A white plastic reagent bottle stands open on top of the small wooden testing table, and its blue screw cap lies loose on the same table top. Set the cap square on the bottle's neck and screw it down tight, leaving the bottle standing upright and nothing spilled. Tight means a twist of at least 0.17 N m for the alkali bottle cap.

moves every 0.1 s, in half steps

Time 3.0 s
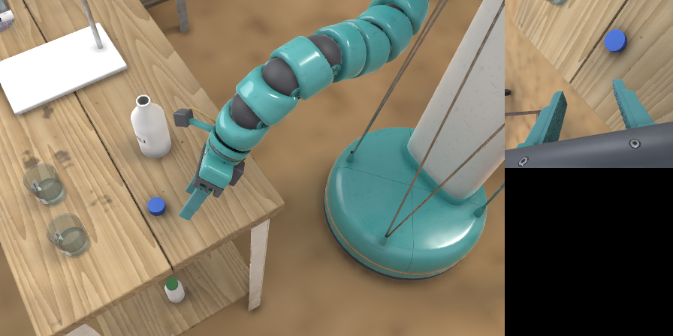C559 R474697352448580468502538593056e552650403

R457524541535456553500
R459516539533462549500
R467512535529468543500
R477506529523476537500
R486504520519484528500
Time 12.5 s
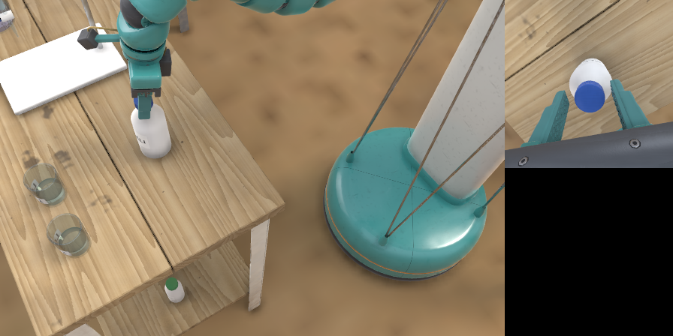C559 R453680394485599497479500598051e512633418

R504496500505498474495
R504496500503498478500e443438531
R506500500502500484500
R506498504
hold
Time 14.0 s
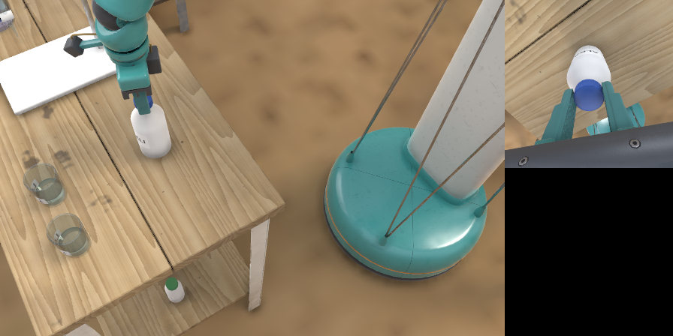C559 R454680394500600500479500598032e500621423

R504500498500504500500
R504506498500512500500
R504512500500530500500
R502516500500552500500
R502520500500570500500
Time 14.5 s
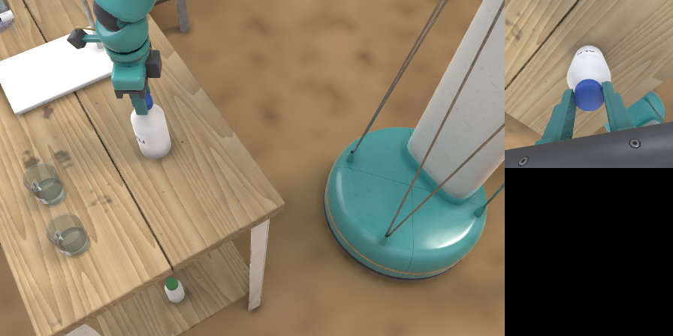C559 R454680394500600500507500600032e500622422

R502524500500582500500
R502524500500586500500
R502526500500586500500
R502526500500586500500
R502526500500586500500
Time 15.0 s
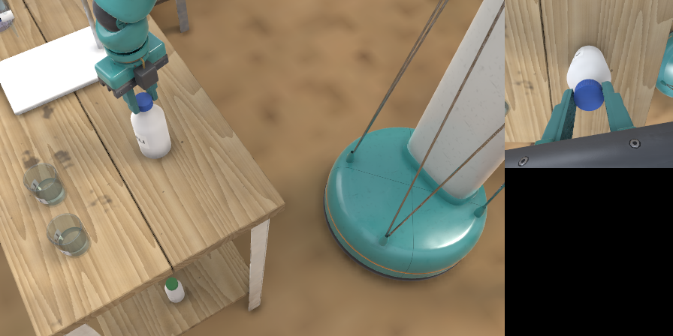C559 R454680394500600501575500567032e500623421

R502526500498588500500
R502526500500588500500
R502526500500586500500
R502526500498586502500
R502528500500586502500
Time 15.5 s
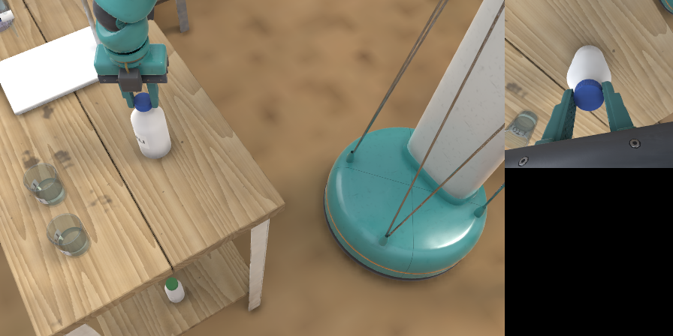C559 R454680394500600500600500494032e500624420

R502526500500586500500
R502526500500588500500
R502528500500588502500
R502528500500586502500
R502528500500586500500
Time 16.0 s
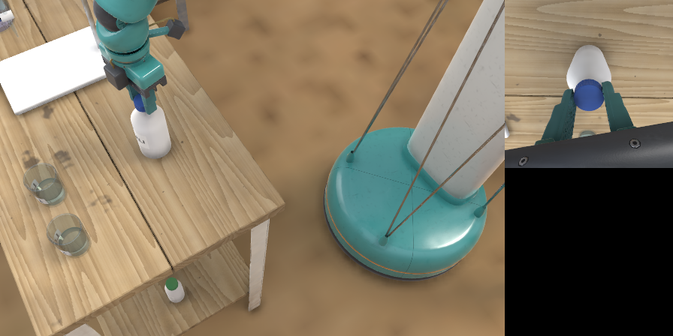C559 R454681394500600500566500425032e500625420

R502528500500586500500
R502526500500586500500
R502528500500588500500
R502528500500588500500
R502528502500586500500
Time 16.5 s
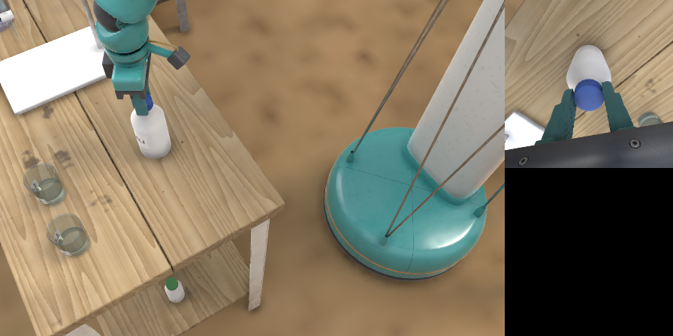C559 R454681394500600500493500400032e500625420

R502526502500586500500
R502526502500586500500
R502528502500588500500
R502526502500588500500
R502526500500586500500
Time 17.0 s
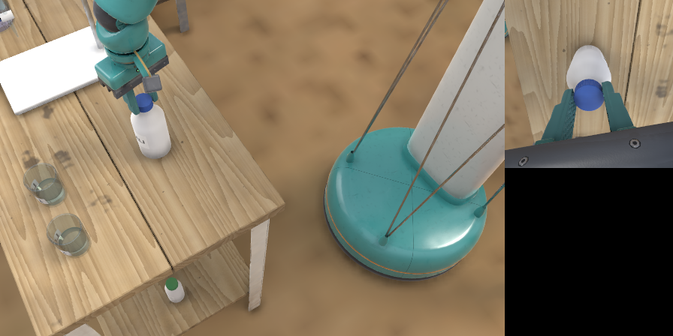C559 R454681394500600500424500435032e500625420

R502526502500576500500
R502528502500562500500
R504526502500548500500
R504526502500538500500
R504526502500534500500
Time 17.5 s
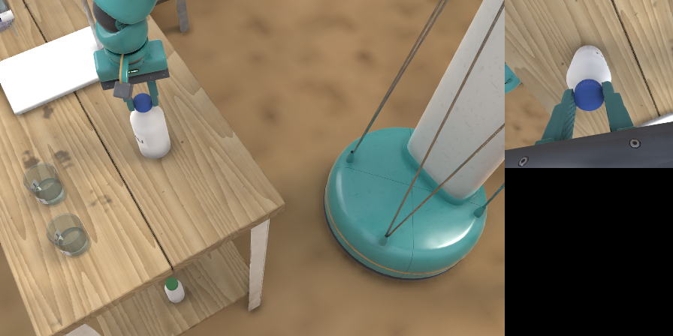C559 R454681394500600500403500476032e500625420

R504528502500530500500
R506528500500522500500
R506528500500512500500
R506528500500508500500
R506528500500508500500
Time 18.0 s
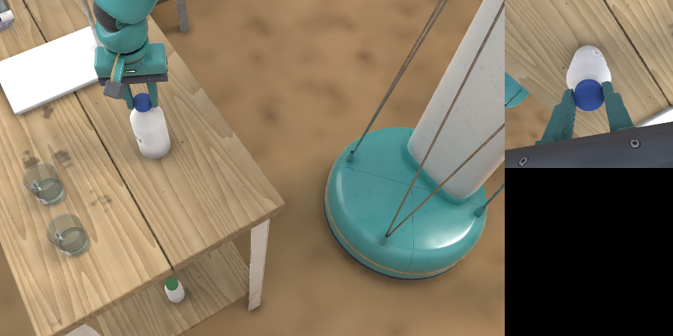C559 R453681394499600500401499489032e500625420

hold
R506526500500506500500
hold
R504526500500504500500
hold
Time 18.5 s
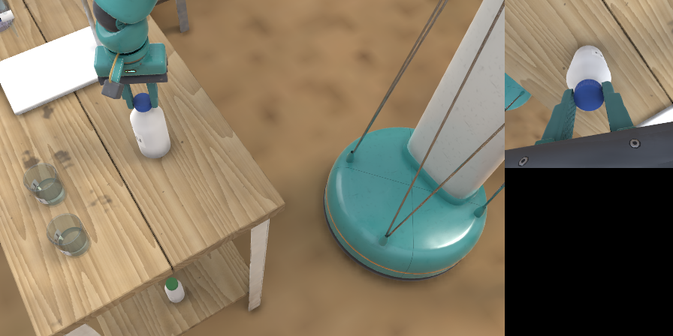C559 R454681394500600500400500492032e500625420

hold
R504518500e500502508
R504508500500502500524e502494510
R504506502e500496508
hold
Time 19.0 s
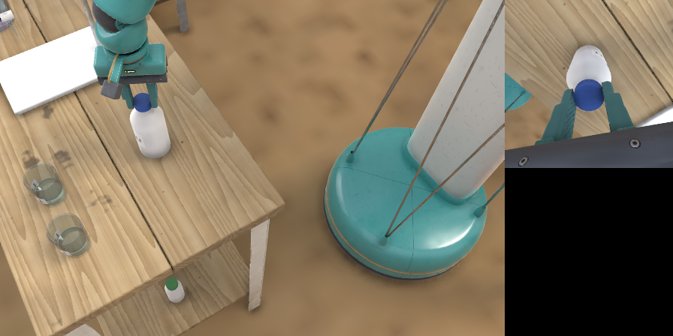C559 R453681394500600500400500493032e500623421

R506504498
hold
hold
hold
R502498500
R502496500
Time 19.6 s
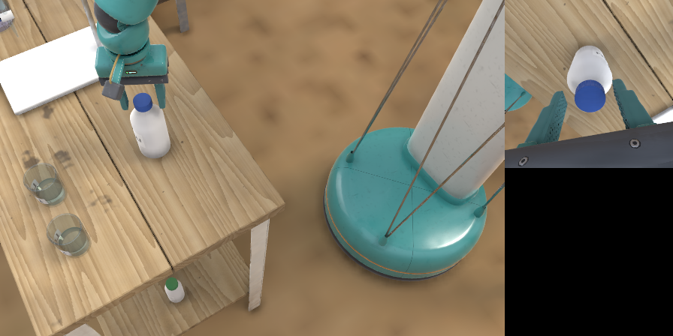C559 R454681394500600500400500493056e501624421

hold
Re492490506
hold
hold
R504482500498500502500
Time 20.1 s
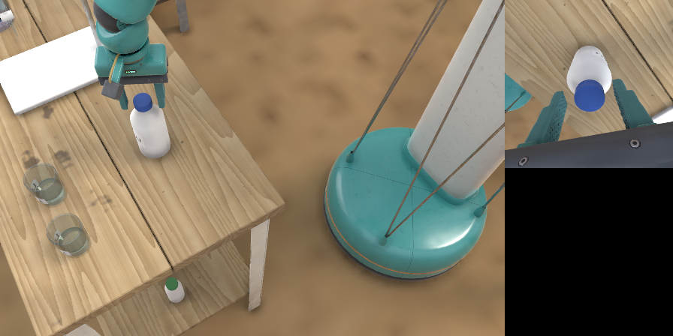C559 R454681394500600500400500493056e501623422

R502464498494500504500e504484512
R500452494482500510500e517488526
R498446492472500517500e533498529
R500446490468500521500e543502525
R498448490468500521500e548506517
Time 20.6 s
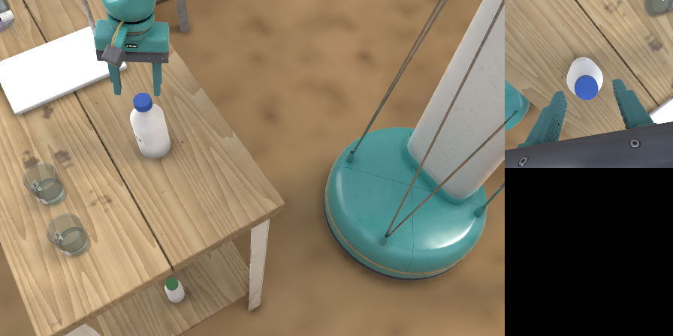C559 R453669393488598482401487495056e508621427

R498456492466500521500e550520505
R496460490466500521500e548530495
R498470492468500521500e542534493
R498476490468500521500e540536497
R498480492468500521500e534542501
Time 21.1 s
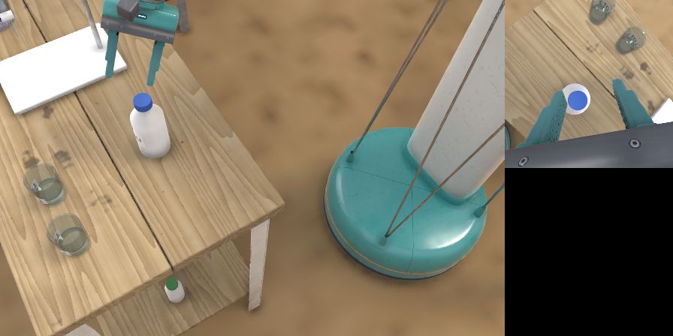C559 R451659391471584454405468502056e520628427

R500482492470500519500
R500484494476500517500
R500490496482500514500
R502496496488500508500
R502496498
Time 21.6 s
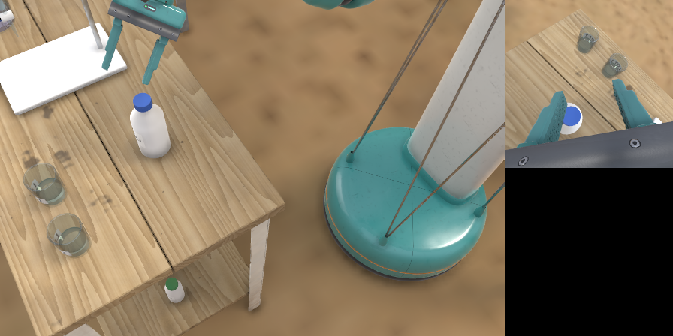C559 R451656390461568439410457509056e526635428

hold
hold
hold
hold
hold
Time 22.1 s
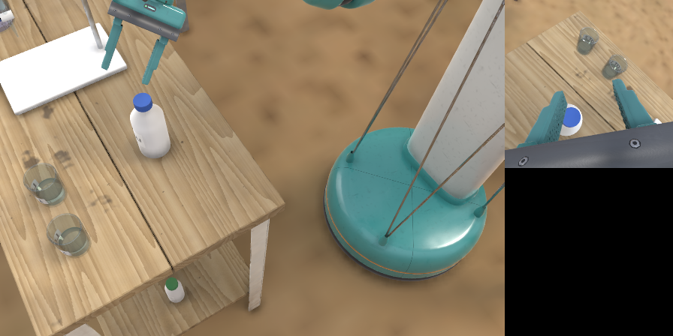C559 R451656390461568438410457510056e526635428

hold
hold
hold
hold
hold
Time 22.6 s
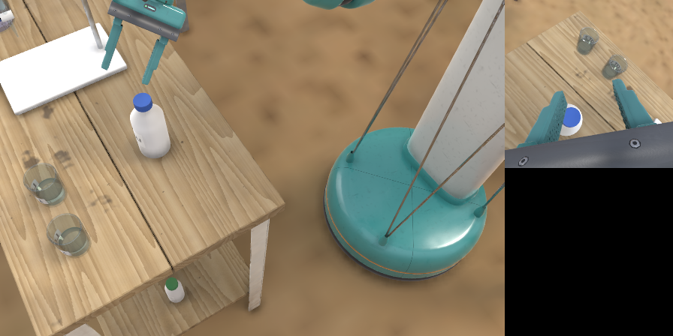C559 R451656390461568438410457510056e526635428

done
